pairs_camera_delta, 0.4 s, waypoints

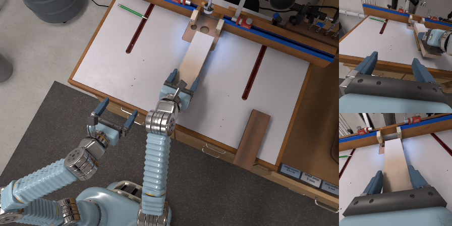R 55 -120 964, 36 -67 65, 92 38 -12, 69. L -161 -15 925, 38 -71 60, 91 39 -12, 94. Camera 1952, -2 -25 -97

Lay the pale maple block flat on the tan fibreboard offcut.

R: position x=+0 y=+0 z=+3 rotation rx=+0.0 ry=-0.1 rz=+0.0 grip=+25 | L: position x=+0 y=+0 z=+0 rotation rx=+0.0 ry=-0.1 rz=+0.0
